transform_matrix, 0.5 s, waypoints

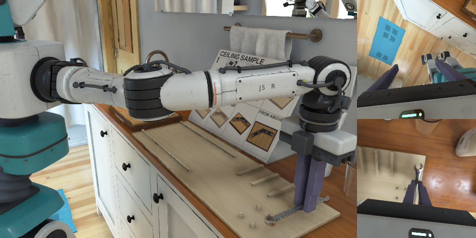R 73 -801 60, 0 0 -100, -58 -81 0, 13. L 290 300 223, 0 0 -100, 0 -100 0, 128. Base. Camera -497 -796 439, 84 41 -36, 43 -90 -1
right matrix: 0.812 -0.584 -0.001 0.073 -0.584 -0.812 -0.002 -0.801 0.001 0.002 -1.000 0.060; gripper: 0.013
left matrix: 1.000 0.004 0.002 0.290 0.004 -1.000 -0.004 0.300 0.002 0.004 -1.000 0.223; gripper: 0.128
base: 0.000 0.000 0.000

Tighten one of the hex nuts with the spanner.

right matrix: 0.893 -0.450 -0.001 0.121 -0.450 -0.893 -0.003 -0.719 0.001 0.003 -1.000 0.097; gripper: 0.000
left matrix: 1.000 0.004 0.002 0.290 0.004 -1.000 -0.005 0.300 0.002 0.005 -1.000 0.223
